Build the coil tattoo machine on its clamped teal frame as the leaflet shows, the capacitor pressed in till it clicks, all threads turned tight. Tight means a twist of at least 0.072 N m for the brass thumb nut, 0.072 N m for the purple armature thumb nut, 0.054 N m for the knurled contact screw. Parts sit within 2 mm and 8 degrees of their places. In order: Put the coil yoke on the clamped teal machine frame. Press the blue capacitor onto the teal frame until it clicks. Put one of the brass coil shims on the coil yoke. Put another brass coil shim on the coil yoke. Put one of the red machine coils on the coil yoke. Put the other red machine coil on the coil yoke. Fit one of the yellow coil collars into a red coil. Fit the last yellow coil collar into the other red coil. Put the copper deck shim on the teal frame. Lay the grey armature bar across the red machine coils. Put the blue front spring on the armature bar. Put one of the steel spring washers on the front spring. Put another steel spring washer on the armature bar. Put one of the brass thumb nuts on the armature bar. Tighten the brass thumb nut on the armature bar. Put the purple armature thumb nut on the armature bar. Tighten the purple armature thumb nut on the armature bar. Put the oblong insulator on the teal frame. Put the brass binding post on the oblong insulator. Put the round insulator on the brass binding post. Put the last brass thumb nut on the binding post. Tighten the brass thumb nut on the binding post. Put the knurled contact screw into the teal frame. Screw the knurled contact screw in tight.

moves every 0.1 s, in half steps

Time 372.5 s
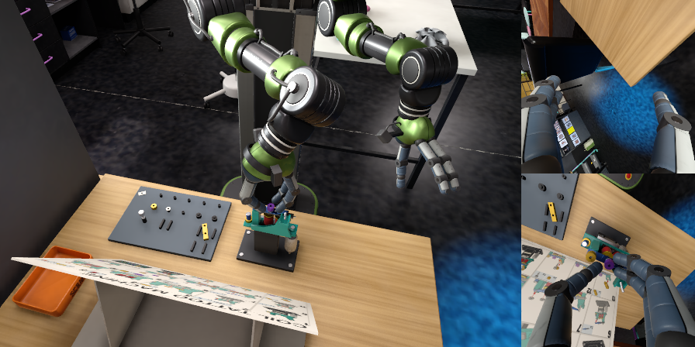C545 R504624355505600501595495531015t500484646i512515647m488515647e475565435 L584628372521572434479569569126t500575645i512426647m488426647e550583479

hold
hold
R501498502500464500500t500498500i500502500m500502500
R503498503500428500500
R503500503500400500500
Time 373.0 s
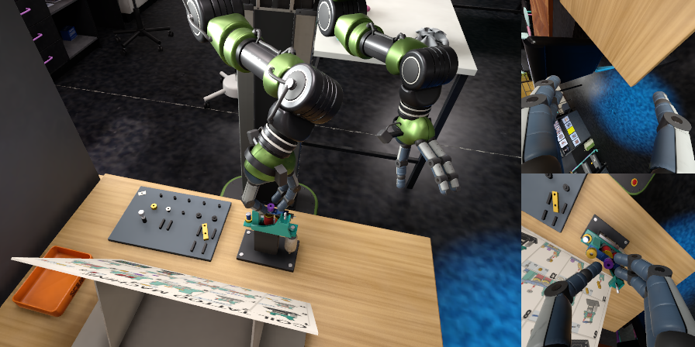C545 R504624354505600502588495547017t500483646i512517647m488516647e475567437 L584628372521572434479569569126t500575645i512426647m488426647e550583479

R504500505500392500500
R503498503500392500500
R505498502498392501500
R504498500497394499500
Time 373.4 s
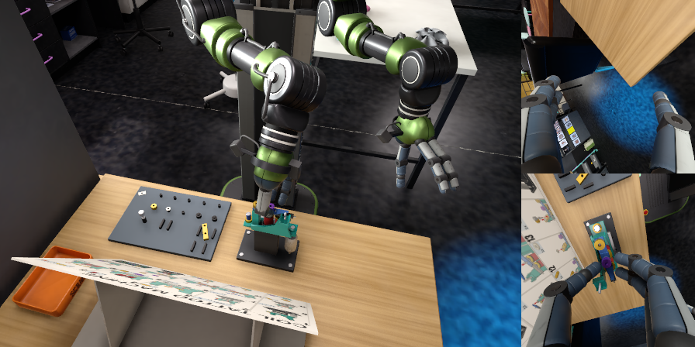C545 R506624355502600505544494590018t500482646i512517647m488517647e470572443 L584628372521572434479569569126t500575645i512426647m488426647e550583479

R503500501497404499500
R501498502497434499500
R501498502t500501500
R499502503500488500500t500504499i500497499m500497499
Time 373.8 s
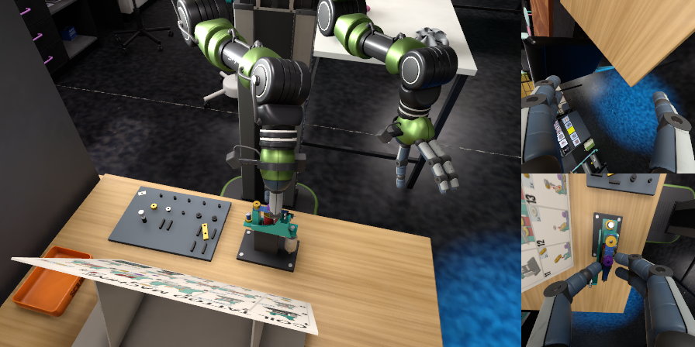C545 R506624355500600505502495600018t500482646i512517647m488517647e467574446 L584628372521572434479569569126t500575645i512426647m488426647e550583479

R497506503t500504500i500497500m500496500
Rt500505500i500495500m500495500
Rt500504500m500496500
Rt500505500i500495500m500495500
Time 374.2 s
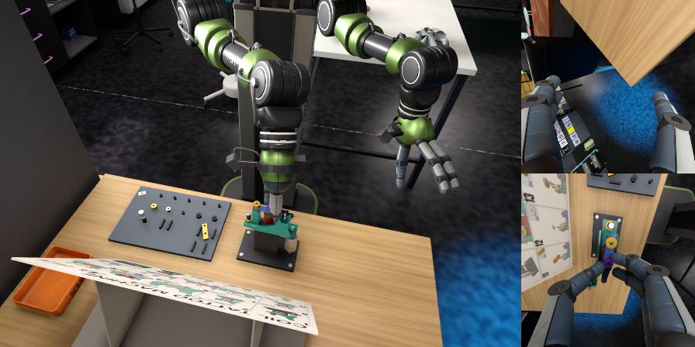C545 R506625355500600505501495600009t500487646i512514647m488512646e467574446 L584628372521572434479569569126t500575645i512426647m488426647e550583479

R499500503t500501500i500501500m500495500
Ri500501500m500495500
Rt500499500m500495500
Rt500503499i500498499m500499499
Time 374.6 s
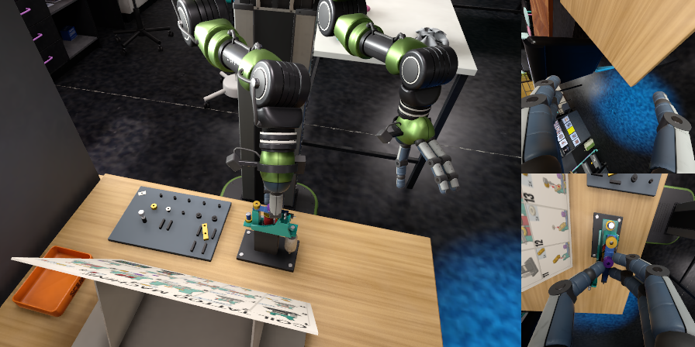C545 R506625355500600505501495600007t500487646i512514647m488507647e467574446 L584628372521572434479569569126t500575645i512426647m488426647e550583479

Rt500511496i500491497m500494497
Rt500514494i500489496m500493496
hold
R497498503t500514493i500488495m500494497
Rt500516492i500485494m500492497
Rt500518491i500483493m500491496
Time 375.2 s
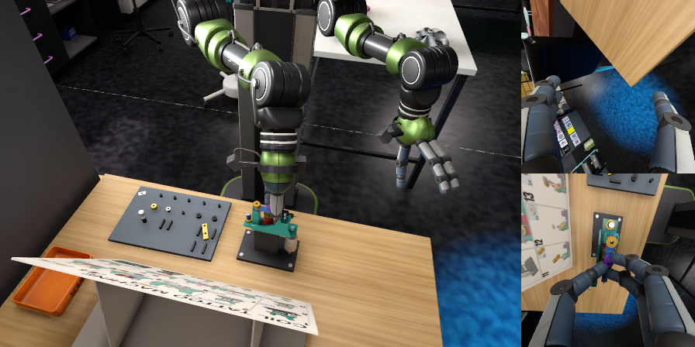C545 R506625355500600505501495600000t500491645i512513646m488503644e467574446 L584628372521572434479569569126t500575645i512426647m488426647e550583479

R497498503500506500500t500520489i500481492m500490495
R496498502500538500500t500522488i500480491m500489494
R494498500500574500500t500522487i500478490m500490494
R493498499500600500500t500522487
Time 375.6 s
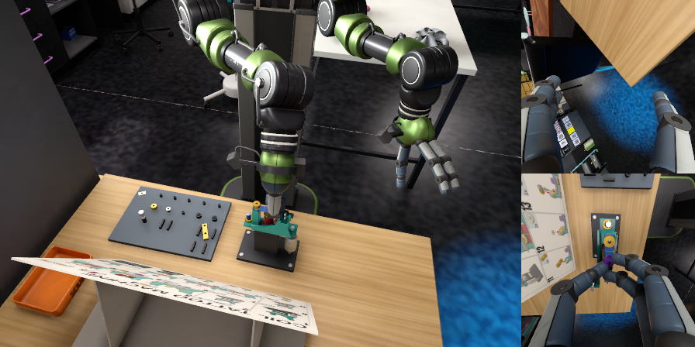C545 R506625354501600505518494598000t500492644i512513646m488498642e468573445 L584628372521572434479569569126t500575645i512426647m488426647e550583479

R494498500498612501500i500478489
R494496500498616501500
R494496502498612501500
R494496502499580503500
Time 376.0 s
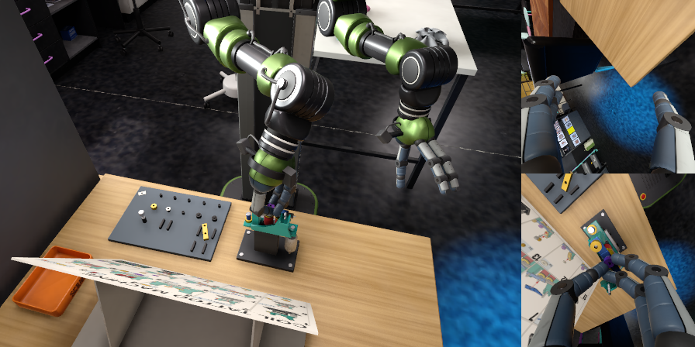C545 R505625353505600503573494568000t500492644i512512646m488498642e473569439 L584628372521572434479569569126t500575645i512426647m488426647e550583479

R497496503499544503500
hold
R500496504500506500500
hold
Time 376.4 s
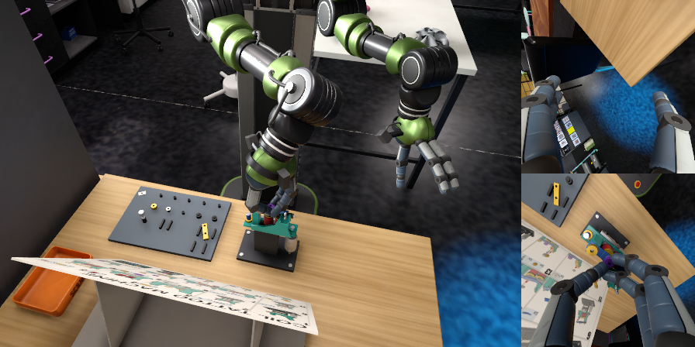C545 R505625353504600502585495553000t500492644i512513646m488498642e475567437 L584628372521572434479569569126t500575645i512426647m488426647e550583479

hold
R502496504t500511495i500488496m500496498
R502494504t500499500i500499500m500499500
R502492504t500498500i500501500m500502500
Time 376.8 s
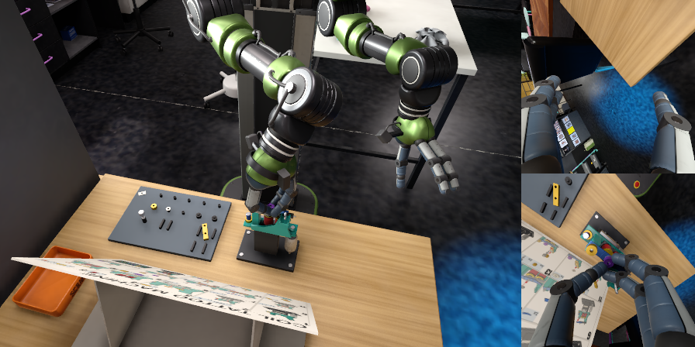C545 R505625353504600503585495553000t500490644i512513647m488498642e475566437 L584628372521572434479569569126t500575645i512426647m488426647e550583479

R500490504t500501500m500500499
Rt500500499i500501499m500502499
Rt500499499i500502499m500503500
Rt500495500i500506500m500512503
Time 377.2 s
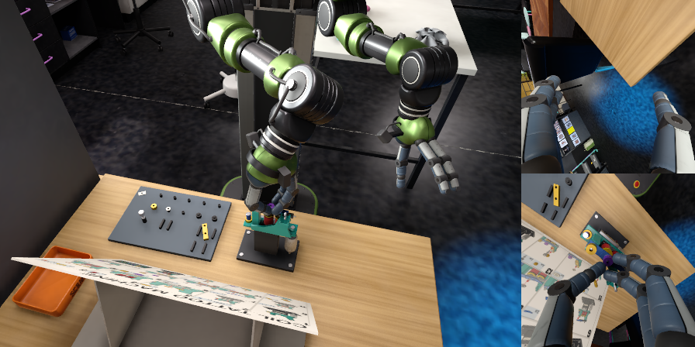C545 R505624353504600502585495553002t500488644i512515646m488500641e475567437 L584628372521572434479569569126t500575645i512426647m488426647e550583479

Rt500493500i500505500m500514504
Rt500493501i500501501m500513504
Rt500497501m500509503
Ri500498500
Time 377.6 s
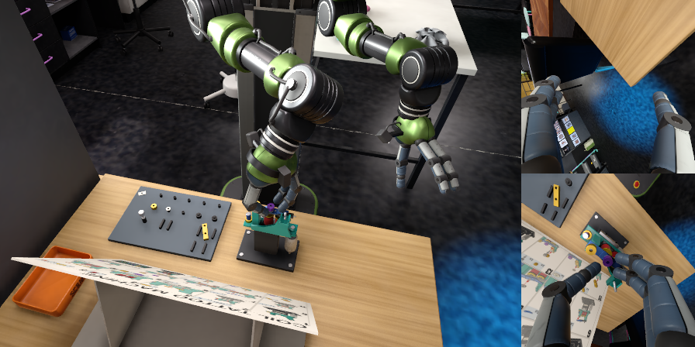C545 R505624354504600502585495553018t500481645i512518647m488515646e475567437 L584628372521572434479569569126t500575645i512426647m488426647e550583479

Rm500503501
hold
hold
R502498504500462500500
R502498506500424500500
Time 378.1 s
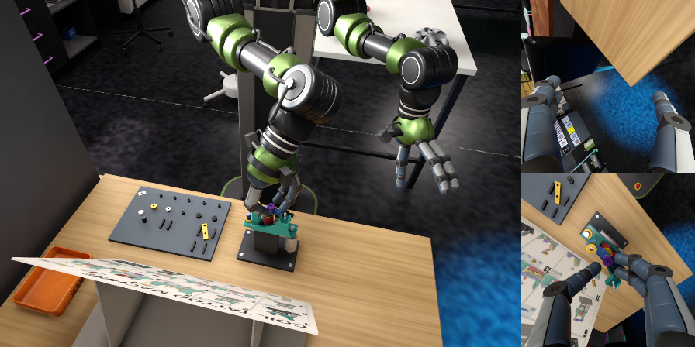C545 R506624354504600503579495561018t500482645i512517646m488516646e474567437 L584628372521572434479569569126t500575645i512426647m488426647e550583479

R502498506500396500500
R500498506498388501500
R500498506497386499500
R500500506497390499500
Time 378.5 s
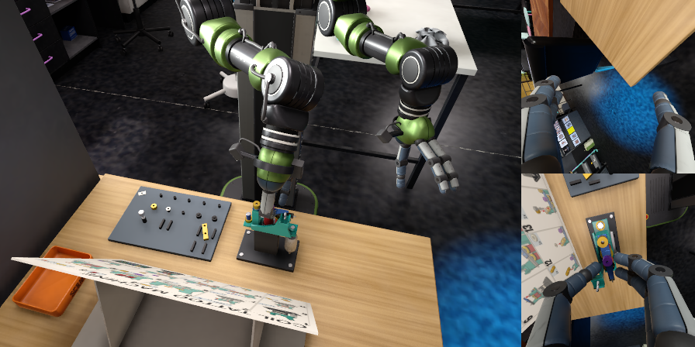C545 R506624354501600505526495596018t500482645i512517646m488516646e470572444 L584628372521572434479569569126t500575645i512426647m488426647e550583479

R500502504497422499500t500504498i500497499m500497499
R499506503498458501500t500503500i500497500m500497500
Rt500504500i500496500m500495500
Ri500496501
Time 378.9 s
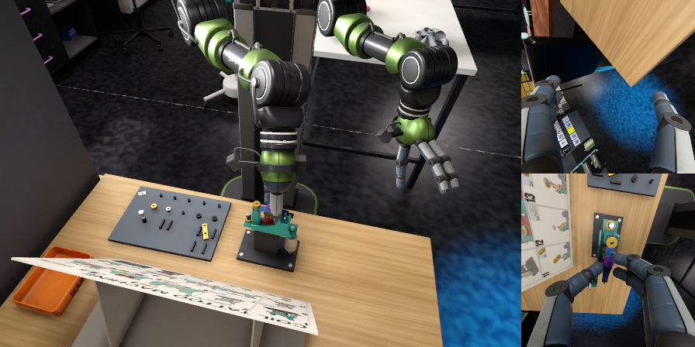C545 R506625355500600505500495600012t500485645i512514646m488513646e467574446 L584628372521572434479569569126t500575645i512426647m488426647e550583479

Rt500504500i500499500m500496500
Rt500504500i500501500m500495500
Rt500504500
Rt500504500m500495500
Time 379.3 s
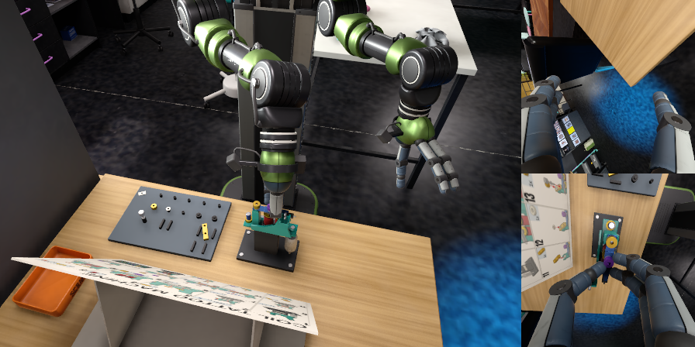C545 R506625355500600505500495600006t500489645i512515647m488508647e467574446 L584628372521572434479569569126t500575645i512426647m488426647e550583479

Rt500500501i500499500m500498500
Rt500507497i500493498m500495498
Rt500511494i500489496m500492496
Rm500493496
Rt500513493i500489495m500493496
Rt500515492i500487494m500492496
Rt500517491i500485494m500491496
R497498503500506500500t500519489i500483492m500490495
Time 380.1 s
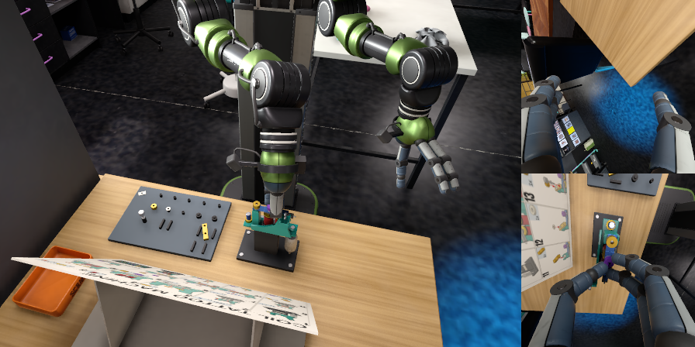C545 R506625354500600505500495600000t500491644i512513646m488503644e467574446 L584628372521572434479569569126t500575645i512426647m488426647e550583479

R496498502500538500500t500521488i500481491m500488494
R496498502500574500500t500521488i500480491m500489494
R496498500500602500500t500521488i500479490
R496496500500612500500
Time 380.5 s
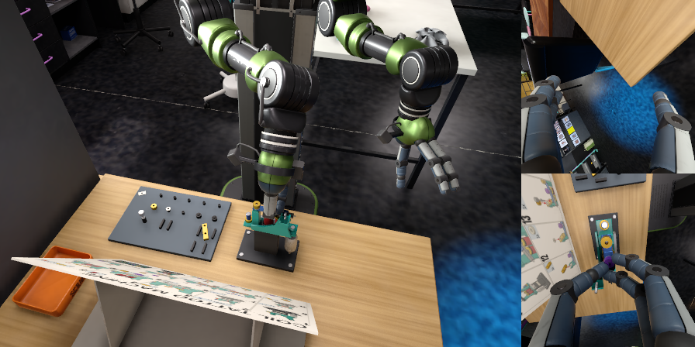C545 R506625354502600505532494595000t500492643i512513646m488498642e469572444 L584628372521572434479569569126t500575645i512426647m488426647e550583479

R494496500498616501500
R489496500498612501500
R488496503499580503500i500481491
R488498503499546503500t500521488i500482492
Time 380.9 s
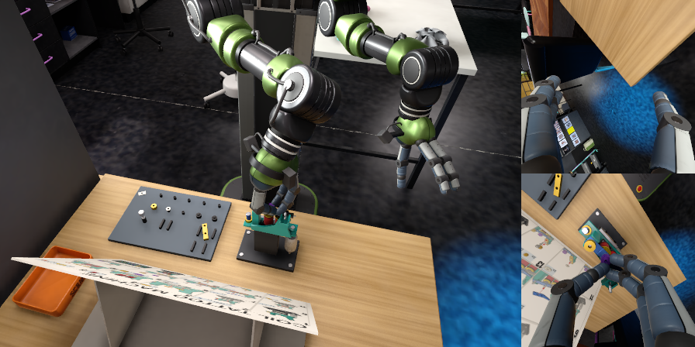C545 R506625353505600503580494559000t500493643i512510645m488504644e474567438 L584628372521572434479569569126t500575645i512426647m488426647e550583480

Rm500485492
hold
Rm500483492
hold
R492498506t500518489i500484492m500485493
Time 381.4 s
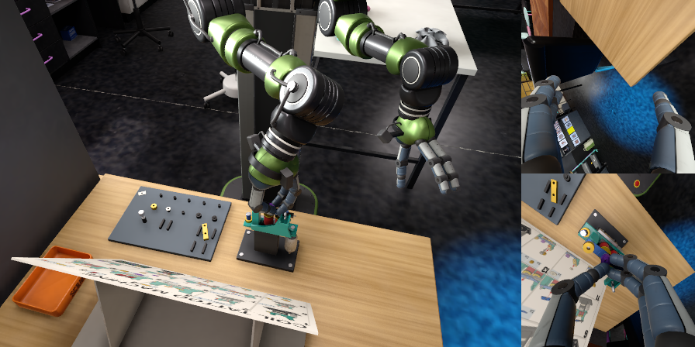C545 R506625353505600502584495554000t500494643i512510646m488506644e475567437 L584628372521572434479569569126t500575645i512426647m488426647e550583480

Rt500508496i500491497m500493498
R492496506t500495501i500501500m500505501
R492494506t500491502i500504501m500509502
R492492506t500489502i500506500m500512502
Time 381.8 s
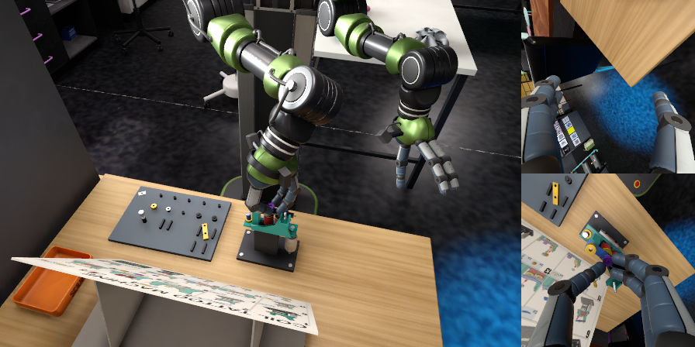C545 R505625354505600502585495553009t500487645i512514647m488511646e474567437 L584628372521572434479569569126t500575645i512426647m488426647e550583479

R497494503t500490502i500505500m500511502
Rt500495501m500505501
Rt500499500i500501500m500501500
Rt500502500
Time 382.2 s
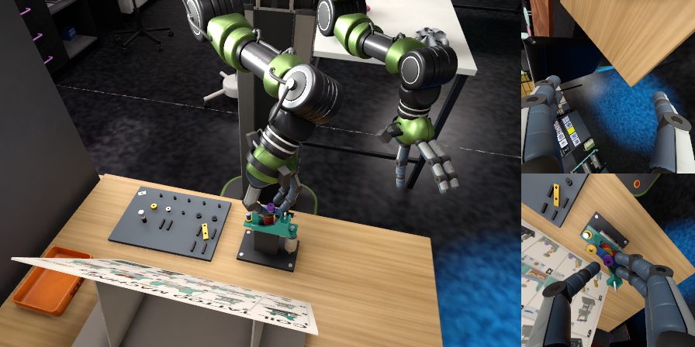C545 R505624353504600502585495552021t500480646i512518647m488518647e475567437 L584628372521572434479569569126t500575645i512426647m488426647e550583479

Ri500499500
Rt500501500m500499500
hold
hold
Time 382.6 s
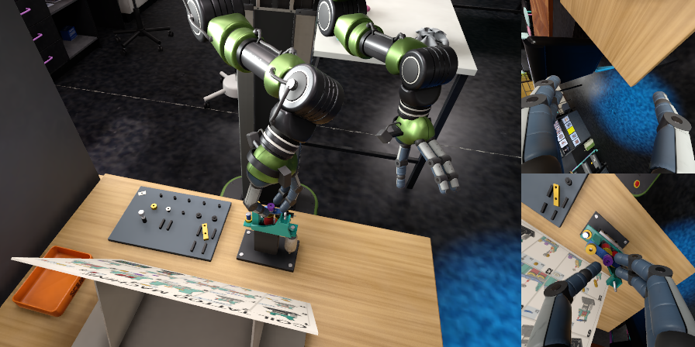C545 R505624353504600502585495552018t500482646i512517647m488517647e475567437 L584628372521572434479569569126t500575645i512426647m488426647e550583479

hold
R499498503500466500500
R502498504500430500500
R502498506500404500500
